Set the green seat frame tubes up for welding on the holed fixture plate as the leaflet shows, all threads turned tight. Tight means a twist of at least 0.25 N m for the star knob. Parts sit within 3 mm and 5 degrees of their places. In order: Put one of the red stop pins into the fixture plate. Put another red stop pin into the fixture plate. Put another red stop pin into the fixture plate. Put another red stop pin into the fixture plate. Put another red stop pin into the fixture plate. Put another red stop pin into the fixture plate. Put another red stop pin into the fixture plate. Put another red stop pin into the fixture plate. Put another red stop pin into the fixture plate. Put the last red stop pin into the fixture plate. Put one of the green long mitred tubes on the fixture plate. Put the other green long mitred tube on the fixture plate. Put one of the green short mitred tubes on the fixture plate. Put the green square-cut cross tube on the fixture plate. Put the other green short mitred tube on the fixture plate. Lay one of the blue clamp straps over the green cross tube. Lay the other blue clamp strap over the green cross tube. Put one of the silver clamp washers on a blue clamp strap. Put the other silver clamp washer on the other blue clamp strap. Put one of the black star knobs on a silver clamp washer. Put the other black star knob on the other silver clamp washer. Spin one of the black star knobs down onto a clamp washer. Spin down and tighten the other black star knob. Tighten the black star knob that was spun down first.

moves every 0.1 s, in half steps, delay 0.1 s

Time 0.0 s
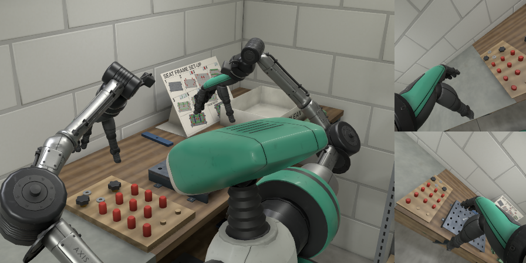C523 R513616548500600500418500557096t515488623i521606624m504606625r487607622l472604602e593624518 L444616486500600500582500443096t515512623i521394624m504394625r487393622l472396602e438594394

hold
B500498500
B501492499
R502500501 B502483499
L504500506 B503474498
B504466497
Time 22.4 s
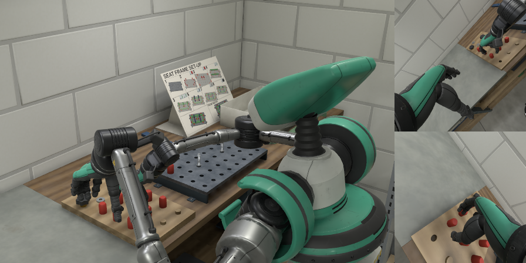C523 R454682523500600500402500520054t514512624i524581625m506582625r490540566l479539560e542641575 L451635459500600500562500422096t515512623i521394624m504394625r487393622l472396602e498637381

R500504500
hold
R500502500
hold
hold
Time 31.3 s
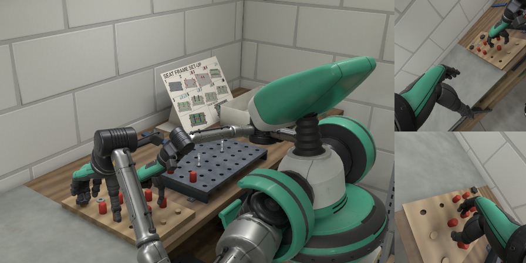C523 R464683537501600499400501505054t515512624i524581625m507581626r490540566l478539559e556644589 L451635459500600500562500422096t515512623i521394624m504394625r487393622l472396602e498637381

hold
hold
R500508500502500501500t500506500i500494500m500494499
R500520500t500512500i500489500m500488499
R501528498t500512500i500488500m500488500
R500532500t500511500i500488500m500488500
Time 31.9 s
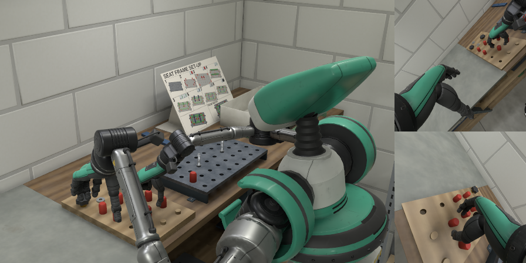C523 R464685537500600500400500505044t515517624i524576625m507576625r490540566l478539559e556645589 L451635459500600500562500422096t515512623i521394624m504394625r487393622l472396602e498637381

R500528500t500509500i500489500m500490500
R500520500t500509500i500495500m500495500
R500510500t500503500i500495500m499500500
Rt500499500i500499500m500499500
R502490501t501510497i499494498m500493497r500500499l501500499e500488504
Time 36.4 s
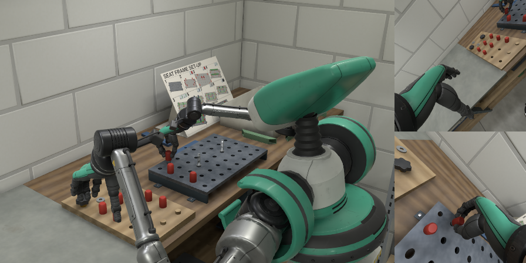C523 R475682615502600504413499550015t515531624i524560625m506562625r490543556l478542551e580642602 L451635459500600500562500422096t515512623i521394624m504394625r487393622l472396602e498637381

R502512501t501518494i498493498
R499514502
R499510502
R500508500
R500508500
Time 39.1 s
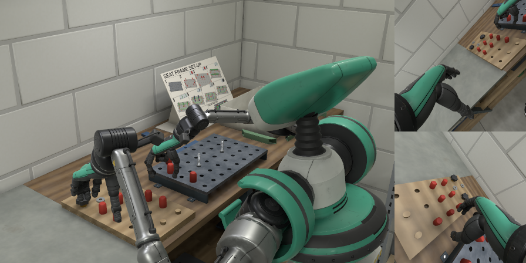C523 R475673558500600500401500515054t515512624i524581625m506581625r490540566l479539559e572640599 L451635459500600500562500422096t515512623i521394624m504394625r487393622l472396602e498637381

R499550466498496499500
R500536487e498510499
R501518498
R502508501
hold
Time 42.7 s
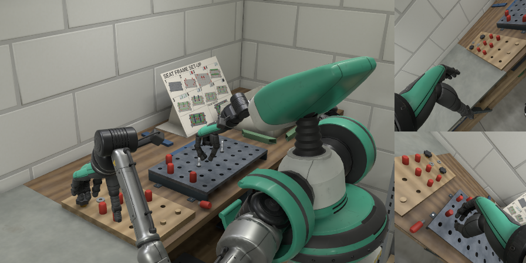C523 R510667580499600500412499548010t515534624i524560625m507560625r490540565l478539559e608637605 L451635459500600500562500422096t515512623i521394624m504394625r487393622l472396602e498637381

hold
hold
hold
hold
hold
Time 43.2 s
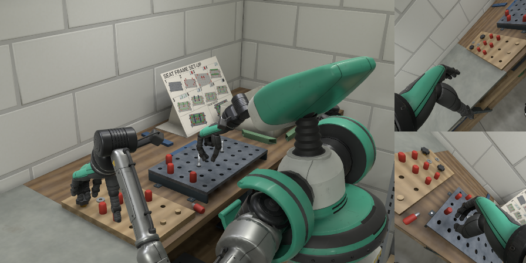C523 R511667581500600500413500549012t515533624i524560625m507560625r490540566l478539560e608638605 L451635459500600500562500422096t515512623i521394624m504394625r487393622l472396602e498637381

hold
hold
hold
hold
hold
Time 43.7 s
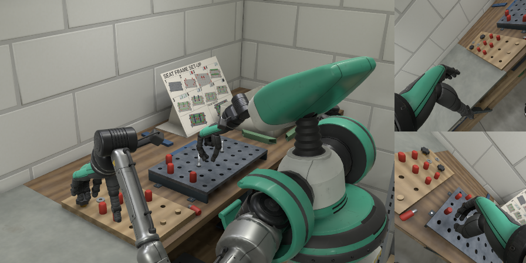C523 R511667581500600500413500549012t515533624i524560625m507560625r490540566l478539560e608638605 L451635459500600500562500422096t515512623i521394624m504394625r487393622l472396602e498637381

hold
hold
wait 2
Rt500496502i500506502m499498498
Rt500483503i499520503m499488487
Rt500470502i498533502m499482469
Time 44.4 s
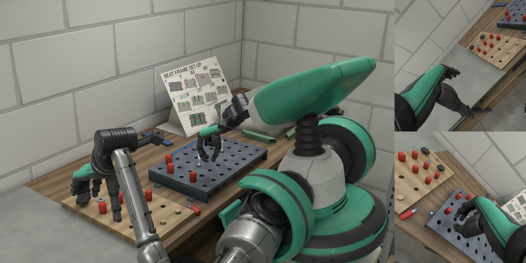C523 R511667581500600500413500549015t515531625i524564626m506559624r490540566l478539560e608638605 L451635459500600500562500422096t515512623i521394624m504394625r487393622l472396602e498637381

Rt501464499i495536498m500486458
Rt500469496i495527495m500494466
Ri494514496m501500482
Ri496506498
Rm501501496
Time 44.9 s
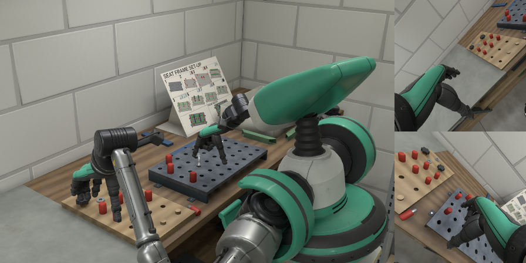C523 R511667581500600500413500549069t515489623i517604625m506542578r490540566l478539560e608638605 L451635459500600500562500422096t515512623i521394624m504394625r487393622l472396602e498637381

R501500498t500501501i498498501
R496502487500504500500t500507501i499492501m500501498
R489506469500508500500t500512501i499488501
R477512448500514500500t500514501i500487500
R471518429500520500500i500489500
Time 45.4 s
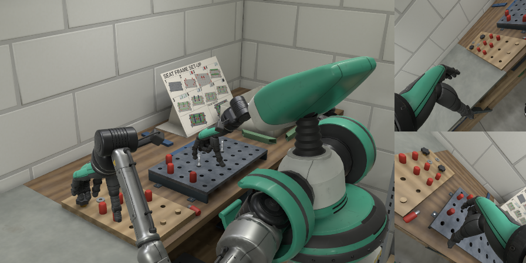C523 R509668576500600500415500552059t515495624i515595625m506543575r490540566l478539560e605638606 L451635459500600500562500422096t515512623i521394624m504394625r487393622l472396602e498637381

R468520418502526501500i500495500
R466524413502530501500t500503498i500497500e382506475
R470536422500530500500t500499500i500496500
R476550438500524500500t501508501i501488500m500500498r500501498l501500498e417510469
R484560460500514500500t500502500i500499500m500500499r500501500l501500500e454502481
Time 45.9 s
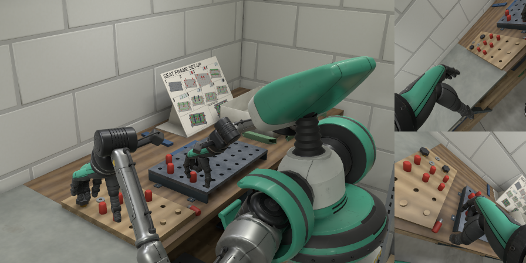C523 R501676555500600500430500572045t515504625i515585625m506543575r490540566l478539560e577641601 L451635459500600500562500422096t515512623i521394624m504394625r487393622l472396602e498637381

R492560480i500503500e482506491
R498546495m500500501r500500501e497514496
R500530500e504512502
R500514500i500501500
R500504500
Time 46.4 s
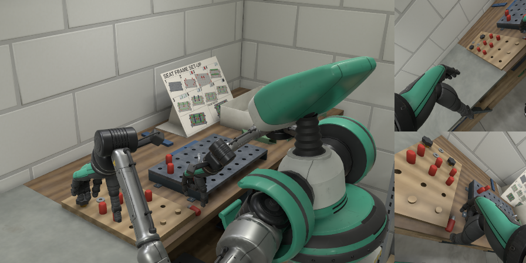C523 R499689551500600500433500575043t515507624i515586625m506543574r490541566l479539560e571643598 L451635459500600500562500422096t515512623i521394624m504394625r487393622l472396602e498637381

R500502500
R502502501t500501500
hold
hold
R500500500
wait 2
R499506497499500502500
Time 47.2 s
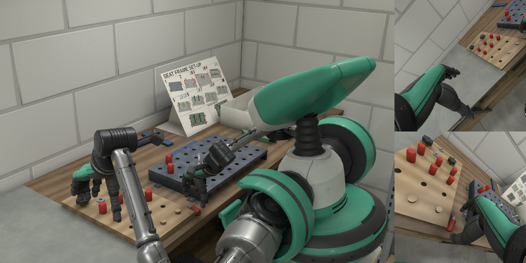C523 R499689551500600500433500574042t515507624i515586625m506543574r490541566l479539560e571644598 L451635459500600500562500422096t515512623i521394624m504394625r487393622l472396602e498637381

R499514497497500501500
R498522499497500501500
R498526499
R498528499
R500524500
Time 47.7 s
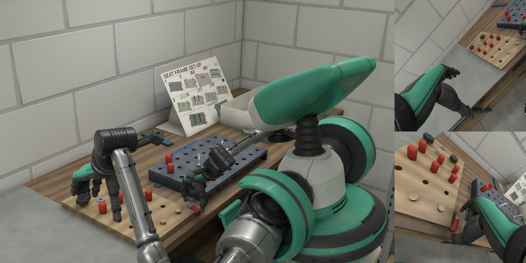C523 R499694551500600499433501574042t515507624i515586625m506543574r490541566l479539560e571646598 L451635459500600500562500422096t515512623i521394624m504394625r487393622l472396602e498637381

R500516500
R500510500
hold
hold
hold
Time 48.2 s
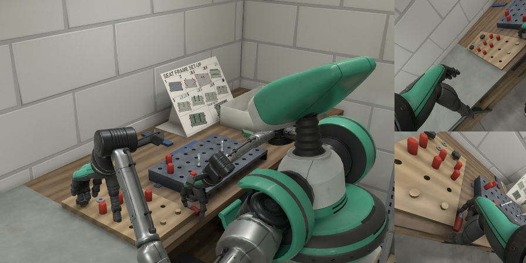C523 R498698551499600499433501574042t515507624i515586625m506543574r490541566l479539560e572648598 L451635459500600500562500422096t515512623i521394624m504394625r487393622l472396602e498637381

Rt500504500i500494500
R500498500500498500500t500510500i500489500
Rt500511500i500489500
Rt500504500i500496500m500500499l500500499
R502500501t501507499i501493499m500500497r500500497l500500498
Rt501511498i501489498l500500497
Rm500500497r500500497
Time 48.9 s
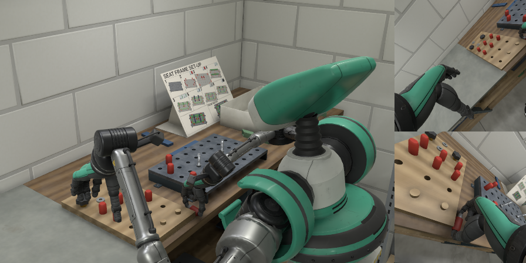C523 R498698551499600499433501574030t515515624i515577625m506543573r490541566l479539559e572648598 L451635459500600500562500422096t515512623i521394624m504394625r487393622l472396602e498637381

Rt500513498i501487498m500500497r500500497l501500497
Rm500500497r500500497
Rm500500497r500500497l501501498
R504496505m500500497r500500497l500500498
R510492512
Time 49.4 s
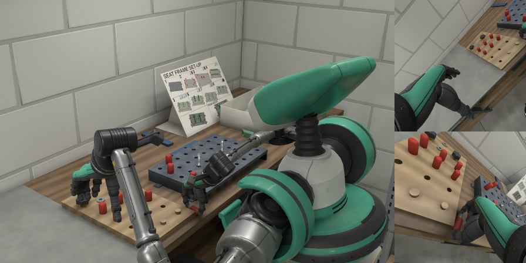C523 R499698551499600499433501574029t515516624i515576625m506543568r490540561l479539555e572648598 L451635459500600500562500422096t515512623i521394624m504394625r487393622l472396602e498637381

R511492514500490500500m500500497r500501497l500500498
R511496514500478500500
R511498514500474500500
R511498514498476499500m500501498r499501499l500501499e541486517
R510502512498484499500
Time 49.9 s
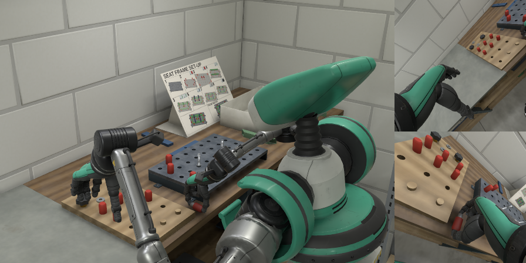C523 R501697554500600499424501565029t515516624i515576625m506544565r491541557l479540553e580647601 L451635459500600500562500422096t515512623i521394624m504394625r487393622l472396602e498637381

R510506512
R507504508m500501499r500501499l500501499
hold
hold
hold
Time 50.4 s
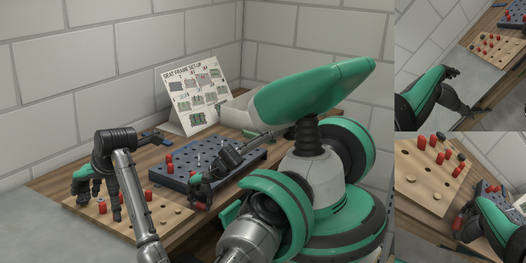C523 R503698557500600498419501559030t515516624i515576625m506545563r490542556l478541551e585645603 L451635459500600500562500422096t515512623i521394624m504394625r487393622l472396602e498637381

R500486500
R500470500
R500448500
R503430504
R507414522e517460506
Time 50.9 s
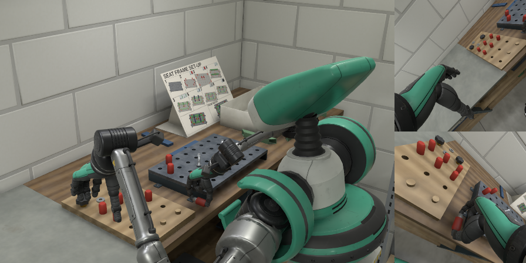C523 R503692557500600498420501559030t515516624i515576625m506545563r490543556l478541551e585643603 L451635459500600500562500422096t515512623i521394624m504394625r487393622l472396602e498637381

R512414542e536456509
R518440570
R524472593500502500500
R528492607
R528500607503500499500
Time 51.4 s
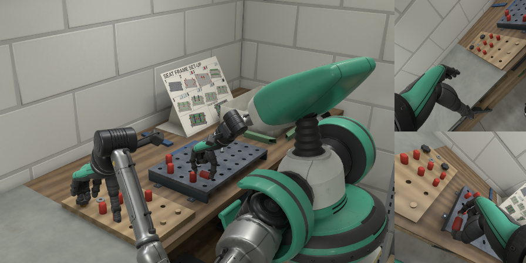C523 R507675571500600498420501560030t515516624i515576625m506545563r490542556l478541551e598636606 L451635459500600500562500422096t515512623i521394624m504394625r487393622l472396602e498637381

R526512599
R521524585502502501500
R514536557
R508538529e518502496
R502526510
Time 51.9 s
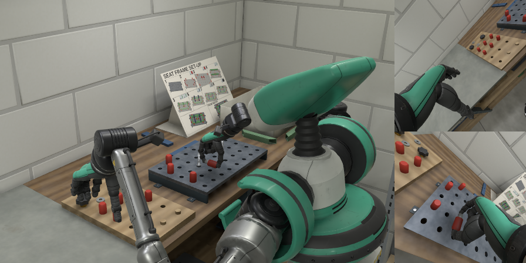C523 R513680595500600500420500560030t515516624i515576625m506545563r490543556l478541551e616638604 L451635459500600500562500422096t515512623i521394624m504394625r487393622l472396602e498637381

R501512503
hold
R500500500
R500500500
R501502498
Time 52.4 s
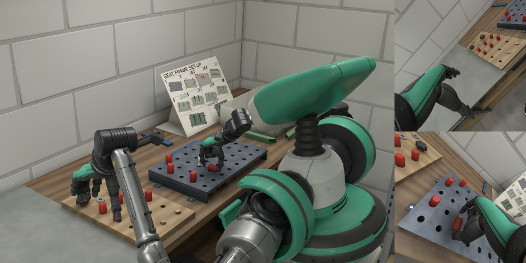C523 R514684597500600500420500561030t515516624i515576625m506545563r490543556l478541551e617638604 L451635459500600500562500422096t515512623i521394624m504394625r487393622l472396602e498637381

hold
hold
R500498500
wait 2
R500502500
R500506500
R500508500
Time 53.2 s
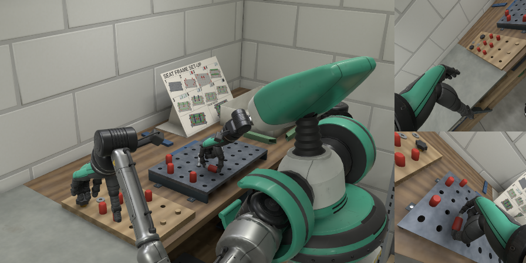C523 R514685597500600500420500561030t515516624i515576625m506545563r490543556l478541551e617638604 L451635459500600500562500422096t515512623i521394624m504394625r487393622l472396602e498637381

R500506500
R501506498
R501506498
hold
hold
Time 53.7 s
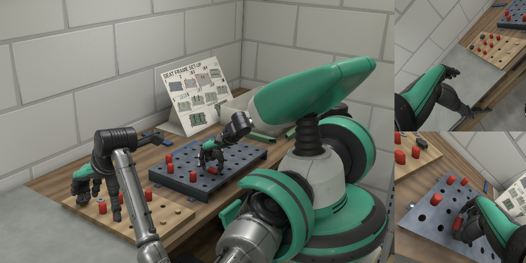C523 R514687597500600500420500561030t515516624i515576625m506545563r490543556l478541551e617639604 L451635459500600500562500422096t515512623i521394624m504394625r487393622l472396602e498637381

R500502500t501507499i501493499
Rt500499500i500499500
Ri500501500
Rt500498500i500502500
Rt500498500i500502500
Rt500497500i500503500
Rt500495500i500506500m500499504r500500503l500500502
Rt500497500m500498507r500499504l500499503
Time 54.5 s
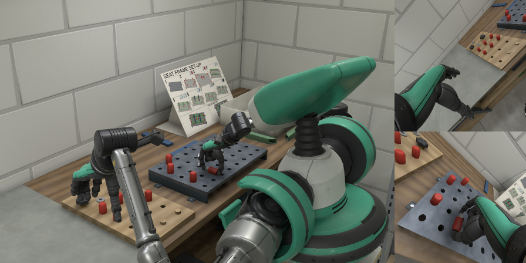C523 R514687597500600500420500561035t515512624i515580625m506545563r490543556l478541551e617639604 L451635459500600500562500422096t515512623i521394624m504394625r487393622l472396602e498637381

Rt500498500m500499508r500497504l501498506
Rm500499507r500498505
Rm500500505r500500504l500500503
Rr500500504l500500502
R500484500r500500502l500500502
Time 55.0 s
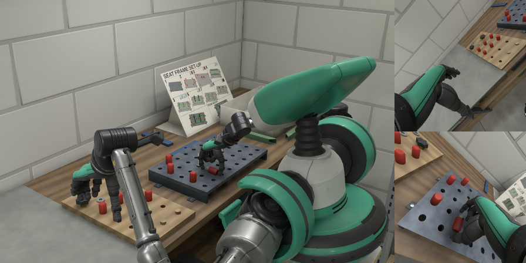C523 R514687597500600500420500561039t515509624i515584625m506543573r490540563l478540557e617639604 L451635459500600500562500422096t515512623i521394624m504394625r487393622l472396602e498637381

R500460500m500500501r500500502
R501454498503492499500
R502470496509478496500r500500501
R501482498514468494500
R501486498514464494500
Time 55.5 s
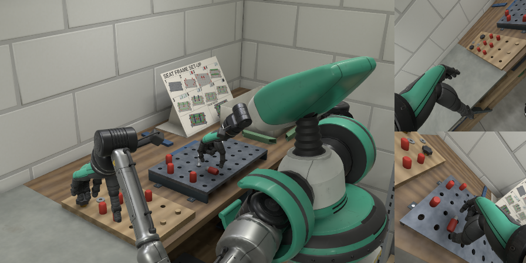C523 R514679596502600505414499552039t515509624i515584625m506543574r490540566l478539559e617637604 L451635459500600500562500422096t515512623i521394624m504394625r487393622l472396602e498637381

R502488496514464494500
R500488496514466494500
R502488496513470493500
R501490498509474496500
R501494498505484498500
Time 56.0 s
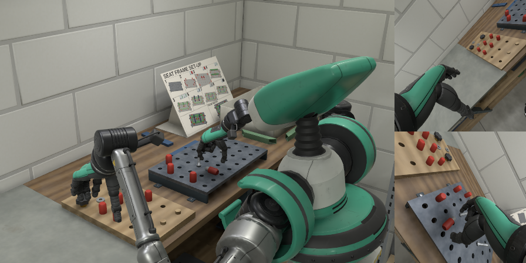C523 R514676596504598519403500523039t515509624i515584625m506543574r490540566l478539559e618636604 L451635459500600500562500422096t515512623i521394624m504394625r487393622l472396602e498637381

R503498499503494499500
hold
R500500500
hold
R500500500502496501500t500505500i500494500
R501500498504490502500
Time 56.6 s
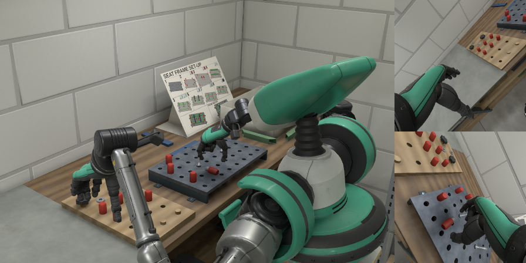C523 R514676596503598521402500517039t515509624i515584625m506543574r490540566l478539559e619636604 L451635459500600500562500422096t515512623i521394624m504394625r487393622l472396602e498637381

R502502496508484502500t500505500
R504502497512476504500t500504500i500497500
R505502496513470505500t500501500
R506502496512468506500t501505500i501493500m500500499r500500499l500500499
R505504496514466507500t500499500i500499500m500501500r500500501l500500501
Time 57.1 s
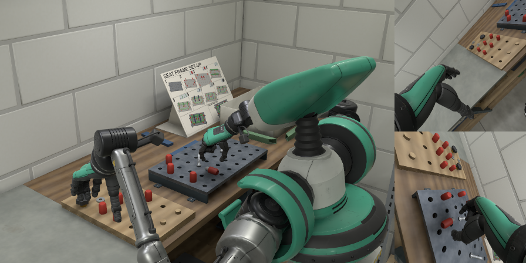C523 R514676596495595530400496496030t515515624i515577625m506543574r490540566l478539559e623636603 L451635459500600500562500422096t515512623i521394624m504394625r487393622l472396602e498637381

R505504496515466506500t500505500i500495500m500500499r500500499l501500500
R505504498515466506500t500499500i500503500m500500501r500500501l501500501
R505504498515466506500i500502500
R505504496515466506500t500499500
R505502496515466506500
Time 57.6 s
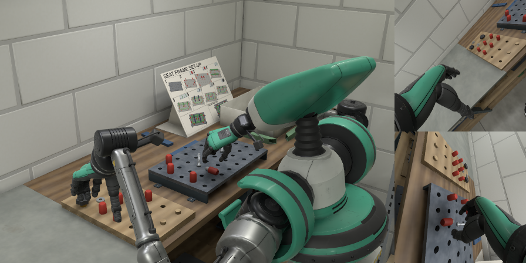C523 R515677595479589539407493464028t515517624i515576625m506543574r490540566l479539560e630636600 L451635459500600500562500422096t515512623i521394624m504394625r487393622l472396602e498637381

R505504498512466506500
R505504498512466506500
R505504498515466506500
R505504498515466506500
R505504498513468505500
